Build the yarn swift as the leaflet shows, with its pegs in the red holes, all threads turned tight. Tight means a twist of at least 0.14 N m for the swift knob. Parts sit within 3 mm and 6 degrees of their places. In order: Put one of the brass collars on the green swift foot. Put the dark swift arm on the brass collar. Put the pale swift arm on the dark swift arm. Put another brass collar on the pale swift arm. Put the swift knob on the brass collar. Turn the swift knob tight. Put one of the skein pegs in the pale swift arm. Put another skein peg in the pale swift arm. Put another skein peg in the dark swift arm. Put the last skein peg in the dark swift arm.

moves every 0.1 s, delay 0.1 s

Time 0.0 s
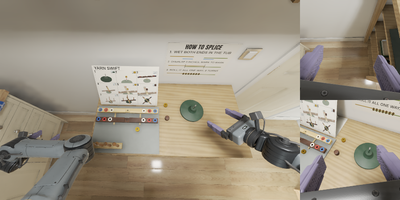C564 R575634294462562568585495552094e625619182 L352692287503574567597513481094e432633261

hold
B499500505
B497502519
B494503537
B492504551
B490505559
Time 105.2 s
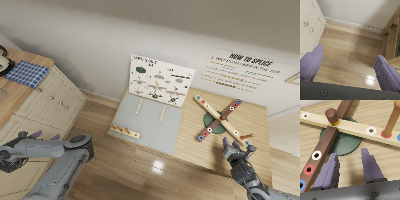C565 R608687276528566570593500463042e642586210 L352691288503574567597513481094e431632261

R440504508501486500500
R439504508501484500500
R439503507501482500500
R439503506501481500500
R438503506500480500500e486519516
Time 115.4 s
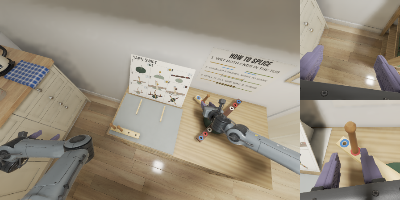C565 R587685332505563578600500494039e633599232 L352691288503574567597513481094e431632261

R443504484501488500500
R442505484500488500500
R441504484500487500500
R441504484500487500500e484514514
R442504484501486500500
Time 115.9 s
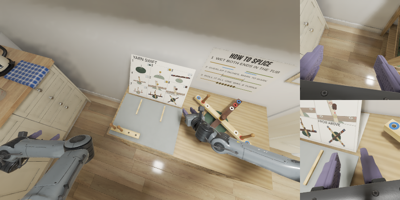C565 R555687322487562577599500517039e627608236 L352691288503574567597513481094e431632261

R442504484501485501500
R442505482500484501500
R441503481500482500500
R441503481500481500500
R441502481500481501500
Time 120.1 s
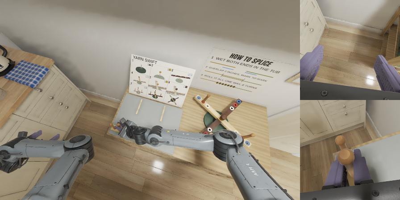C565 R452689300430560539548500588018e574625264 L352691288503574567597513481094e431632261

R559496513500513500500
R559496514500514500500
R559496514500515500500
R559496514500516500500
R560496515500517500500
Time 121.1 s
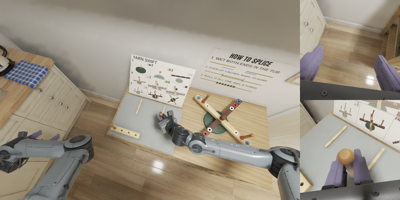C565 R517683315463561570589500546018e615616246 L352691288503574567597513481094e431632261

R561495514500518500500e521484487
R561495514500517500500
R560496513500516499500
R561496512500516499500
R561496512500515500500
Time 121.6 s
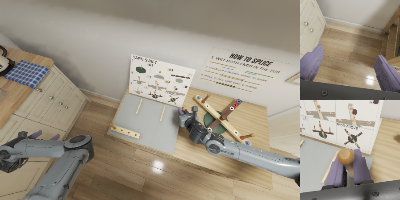C565 R550680322488560579599500515018e626607238 L352691288503574567597513481094e431632261

R561496512500514500500
R561497512500514500500
R560498512500513500500
R560498511500513500500
R560498511500513500500
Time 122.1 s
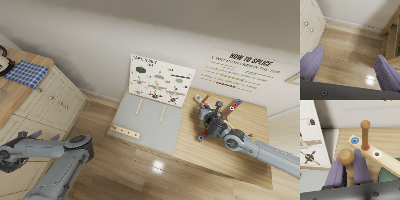C565 R584678328509560579599500488018e634599230 L352691288503574567597513481094e431632261

R560499511500512500500
R559499511500511499500e505488498
R556499511500511499500
R550499510500510500500
R538500507499507500500
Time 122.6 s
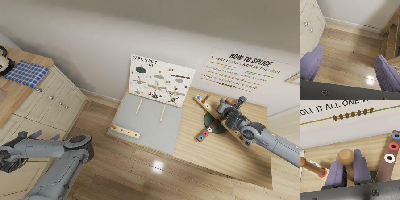C565 R617677335527560575594500466018e637593227 L352691288503574567597513481094e431632261

R526499505500505500500
R512499503
R503500500500501500500
hold
hold
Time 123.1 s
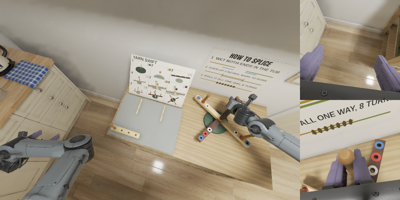C565 R630677337533560573591500458018e638592227 L352691288503574567597513481094e431632261

R509501502
R520501505
R530500507
R535501507
R532503506
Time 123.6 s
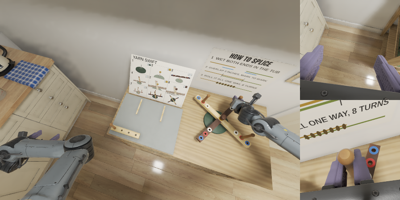C565 R637678338533560573591500458018e638592227 L352691288503574567597513481094e431632261

R525505505
R514508503
R506511501
R502513500
R500512500
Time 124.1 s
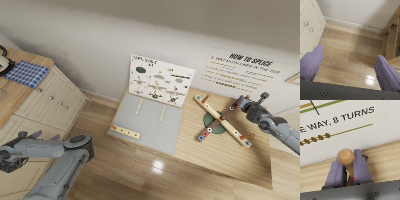C565 R649681341533560573591500458018e637594229 L352691288503574567597513481094e431632261

R500511500
R500511500
R500510500
R500509500
hold
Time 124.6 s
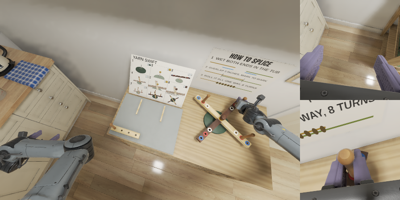C565 R649688341533560573591500458018e635597231 L352691288503574567597513481094e431632261

hold
hold
R500500500500500500521
hold
hold
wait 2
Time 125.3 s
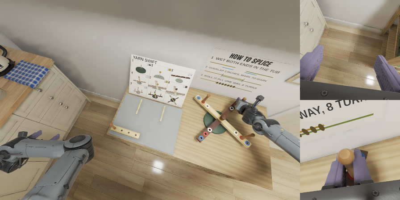C565 R649689341533560573591500458020e634598231 L352691288503574567597513481094e431632261

hold
hold
hold
R495497490
R490493479
R486490470
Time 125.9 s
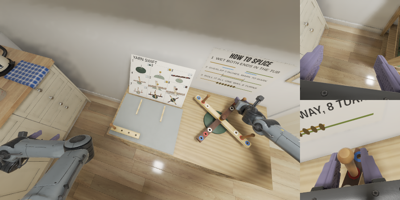C565 R648688339533560573591500458039e635597230 L352691288503574567597513481094e431632261

R479488468500499500500
R464491477500495500500
R450495489500492500500
R441498495499490500500
R438499496499489500500
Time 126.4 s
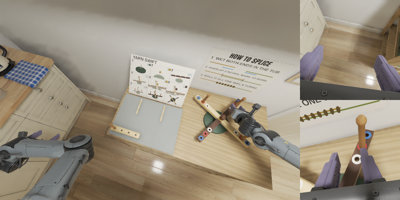C565 R631683326529560575593500464039e640591221 L352691288503574567597513481094e431632261

R438499495500488501500e496506507
R438499494500487501500e495507509
R438499494500486500500
R438501493499485500500
R438502491499484500500
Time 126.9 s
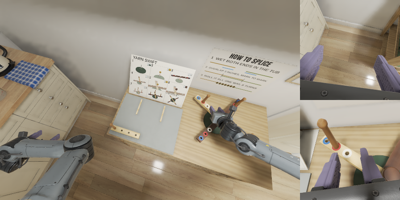C565 R597683323510561579599500487039e637595225 L352691288503574567597513481094e431632262

R438503490500484500500
R438504489500483500500
R437504488499482501500
R438504488499483500500e488513515
R438505488499483500500e485514518
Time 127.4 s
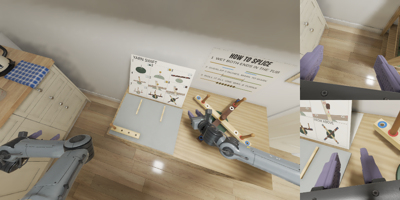C565 R562684318485562577598500519039e632604230 L352691288503574567597513481094e431632262

R438505488499483500500
R439506488499484500500
R439506488500484500500
R439506489500484500500
R439506490499485500500
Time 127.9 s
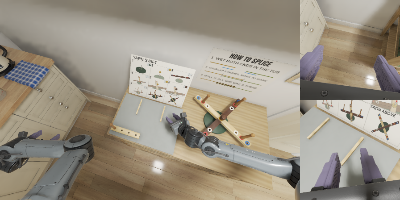C565 R528688311463563568587500548039e622613240 L352691288503574567597513481094e431632262

R439506490499486500500
R440506489499487500500e466514523
R440506488499487500500
R440505489500486500500
R440504488500486499500
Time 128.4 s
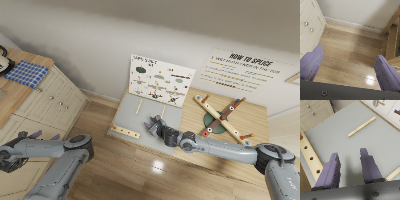C565 R494691306446564555571500570039e604622252 L352691288503574567597513481094e431632262

R440503488499487499500
R440503489499487500500
R443503490500488500500
R449503490500489499500
R462501492500491500500
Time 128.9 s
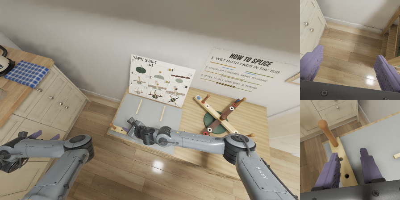C565 R460693300435564540552500586039e580626261 L352691288503574567597513481094e431632261

R475500495500494500500
R489501497
R497500499
hold
hold
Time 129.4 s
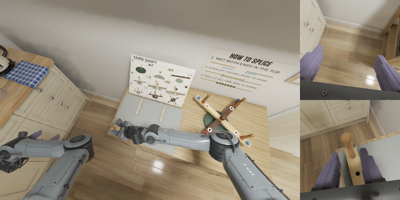C565 R448694298431565533543500590039e569627263 L352691288503574567597513481094e431632261

R494507503
R487515506
R482516508
R481513509
R482511509
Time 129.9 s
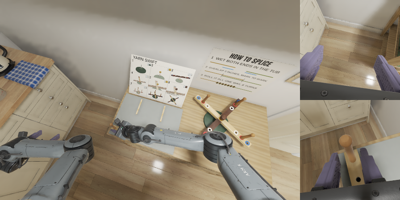C565 R443699300431565533543500590039e562628263 L352691288503574567597513481094e431632261

R484508507
R491504504
hold
hold
hold
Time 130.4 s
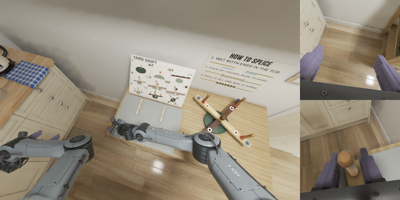C565 R437702303431565533543500590039e553628262 L352691288503574567597513481094e431632261

R500500500500500500462
hold
hold
hold
hold
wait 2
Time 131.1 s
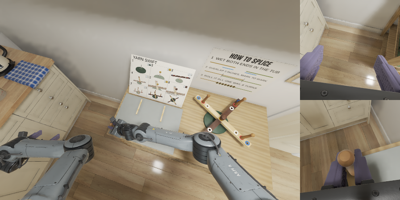C565 R437702303431565533543500590018e553628262 L352691288503574567597513481094e431632261

hold
R500498500
R500489500
R501478500
R507469500500501500500
R516468499500503500500
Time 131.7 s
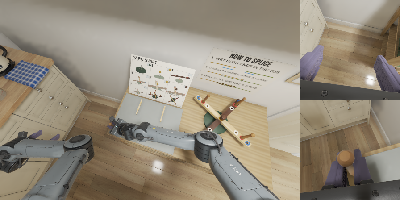C565 R437697303431565533544500590018e555627264 L352691288503574567597513481094e431632261

R535479496499507500500
R552490495500510500500
R560496494500512500500
R561497494500513500500
R561497494500514500500
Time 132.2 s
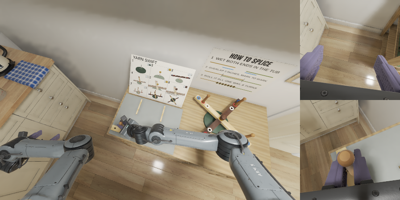C565 R459687301437565543556500583018e578625263 L352691288504574567597513481094e431632261

R561497494500515500500
R562497494500516500500
R562497494500517500500
R562496494500517500500
R562496494500516500500
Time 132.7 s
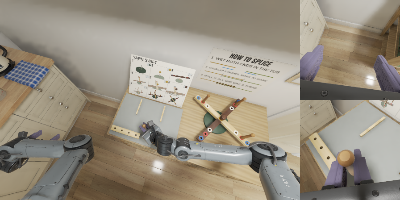C565 R492684297452565559577500563018e604622251 L352691288503574567597513481094e431632261

R563497494501515500500
R563497493501515500500
R562496493500515500500
R562495493500514500500
R562495493501514499500
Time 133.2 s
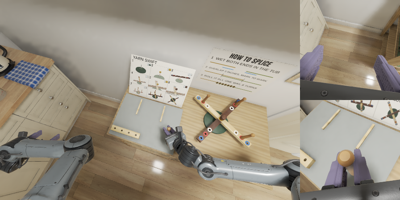C565 R527682293470565570592501538018e623614236 L352691288503574567597513481094e431632261

R562495492500514499500
R558495492500513500500
R553494494500512500500
R540496495500510500500
R526497497501507500500
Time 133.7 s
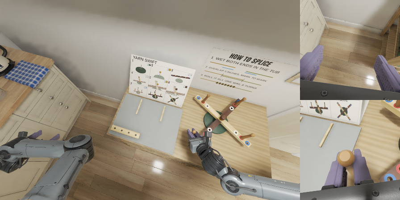C565 R559678288489565575599500515018e636600221 L352691288503574567597513481094e431632261

R512498498
hold
hold
R500501500
R502501501
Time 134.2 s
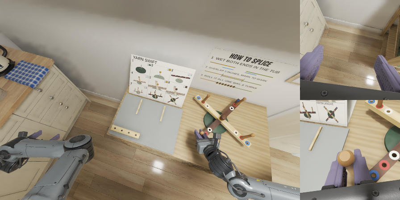C565 R566678287493565576600500508018e638597218 L352691288503574567597513481094e431632261

R510500503
R519500505
R529501507
R535502509
R532503509499500500500
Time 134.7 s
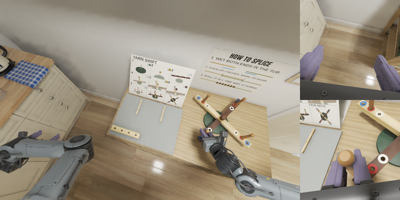C565 R576678290494565576600500508018e641591216 L352691288503574567597513481094e431632261

R525505507
R515508504
R507511501
R502513500
R500512500
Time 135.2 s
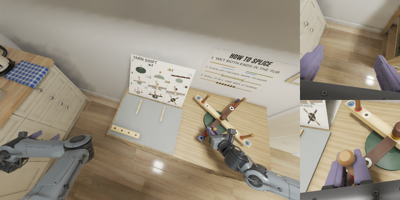C565 R586682293493565575600500508018e642586213 L352691288503574567597513481094e431632261

R499511500
R500510500
R500510500
R500509500
R500506500
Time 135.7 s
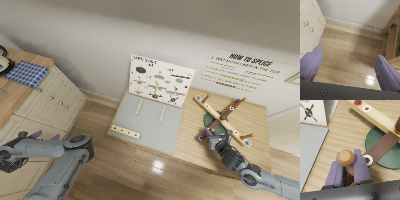C565 R586688293493565575600500508018e641590215 L352691288503574567597513481094e431632261

hold
hold
R500500500500500500521
hold
hold
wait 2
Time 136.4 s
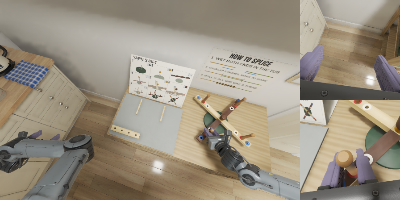C565 R586689293494565576600500508033e641591215 L352691288503574567597513481094e431632261

hold
hold
hold
hold
R501497491
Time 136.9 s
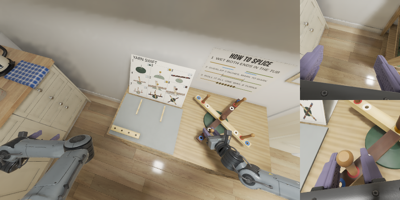C565 R586689293494565576600500508039e641591215 L352691288503574567597513481094e431632261

R502494481
R503491471
R505489467500500500522
R512491464
R520492464
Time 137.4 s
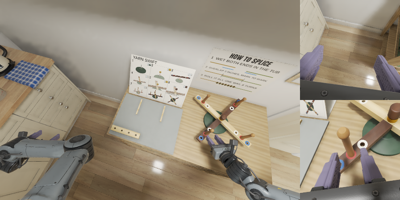C565 R588685279493565575600500508039e642586210 L352691288503574567597513481094e431632261

R525493466
R526494470501500500500
R521497477
R514498485
R507499493
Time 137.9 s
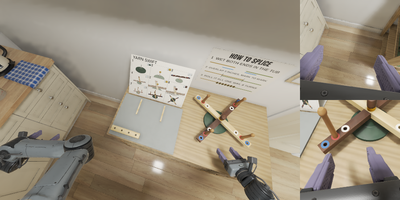C565 R600682263493565576600500508061e645575202 L352691288503574567597513481094e431632261

hold
hold
hold
hold
hold
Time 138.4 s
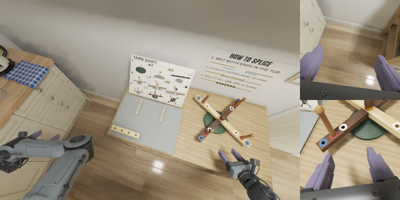C565 R601682262494565576600500508061e645574202 L352691288503574567597513481094e431632261

hold
hold
hold
hold
hold
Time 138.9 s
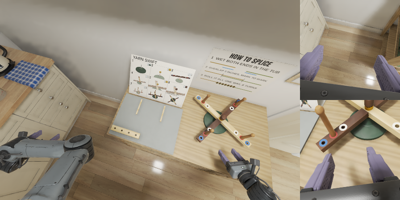C565 R601682262494565576600500508061e645574202 L352691288503574567597513481094e431632261

done
